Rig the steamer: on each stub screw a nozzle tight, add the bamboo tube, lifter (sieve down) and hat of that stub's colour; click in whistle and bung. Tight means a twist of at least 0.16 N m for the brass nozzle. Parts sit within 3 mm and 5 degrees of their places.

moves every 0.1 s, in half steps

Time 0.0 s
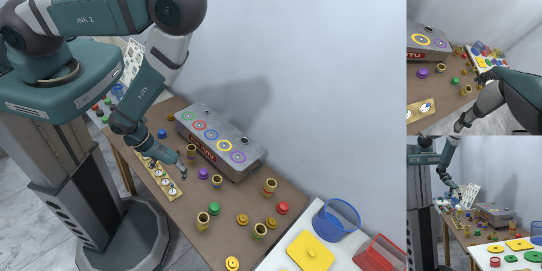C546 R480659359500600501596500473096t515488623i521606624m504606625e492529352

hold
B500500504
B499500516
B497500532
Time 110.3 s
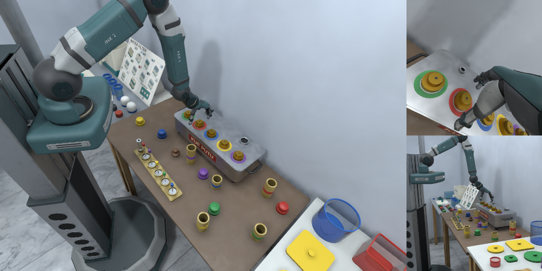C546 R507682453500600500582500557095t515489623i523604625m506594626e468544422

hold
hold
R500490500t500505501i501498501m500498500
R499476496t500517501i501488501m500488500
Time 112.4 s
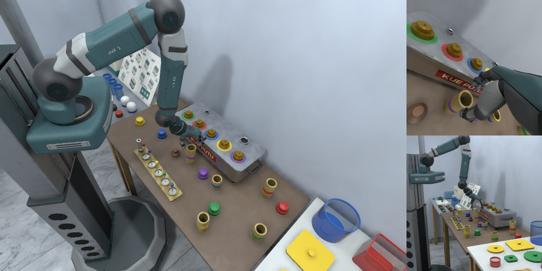C546 R498691419500600500593500536058t515510624i524583626m507584625e479551408

R500520500500500500500t500505500i500495500m500495500
R502540500
R500540500t500505500i500495500m500495500
R500526498t500504500i500495500m500495500
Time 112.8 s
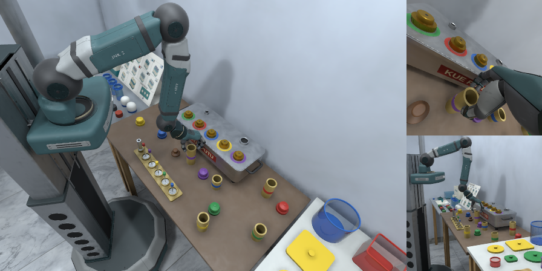C546 R499698419500600500593500536049t515515624i524579626m506579625e482557409

R498512498t500504500i500495500m500495500
Rt500504500i500495500m500495500
Rt500504500i500494500m500495500
Rt500499500i500499500m500495500
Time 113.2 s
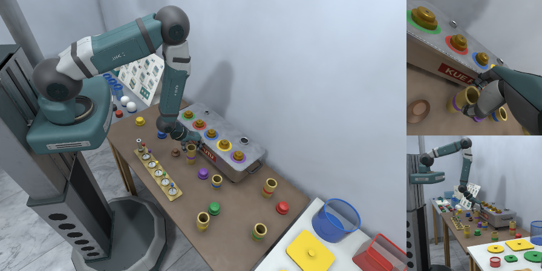C546 R499699419500600500593500536041t515518624i524573626m506573625e483559409

R500500500m500495500
Rt500504499i499497499m500499499
Rt501511499i499494499m500498499
Rt501510499i499495499m500499499
R500498500t501510499i500495499m500497499
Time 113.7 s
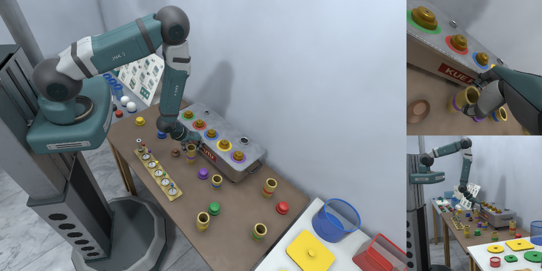C546 R499699419500600500593500536039t515518624i524573625m506572625e483559409

R500484500
R500464500m500496499
R504434499t500510499i499494499
R507412497
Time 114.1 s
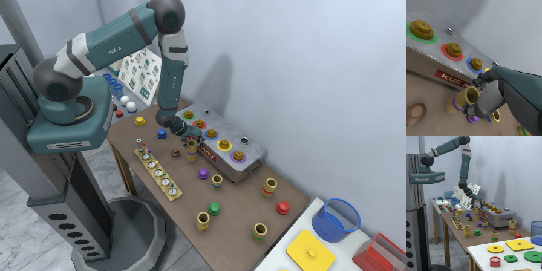C546 R499689419500600500593500536039t515518624i524572625m507572625e479551408

R513400497500502500500t501511498
R522398494500504502500t501512498i499493499m500495499
R535402491500506502500t502513498
R546410485500508500500i499492499
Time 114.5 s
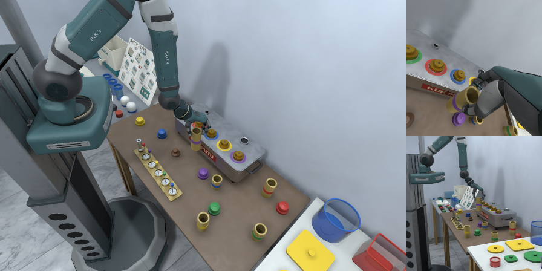C546 R505668417500600500595500533038t515519624i524573625m507572625e467530401

R563424481500510500500
R578438478500512500500
R591460475500512500500
R598478470500512500500
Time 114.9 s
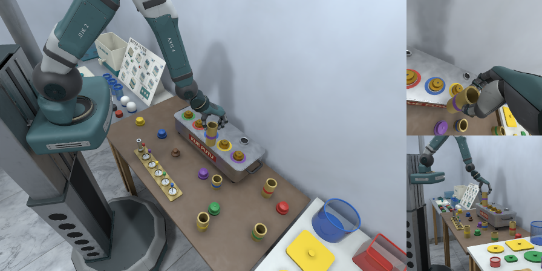C546 R522656413500600500597501524038t515519624i524572626m507572625e460523394

R603492469500512500500
R603498469500512498500
R598504470500510498500
R592508471500508498500
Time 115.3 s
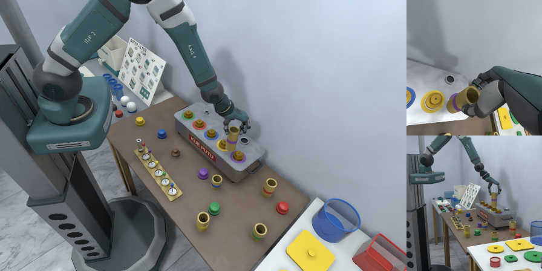C546 R543656407499600500599501516038t515519624i524572626m507572625e468528391

R568514478500506498500
R540518486
R516512493
R505504497500500500500
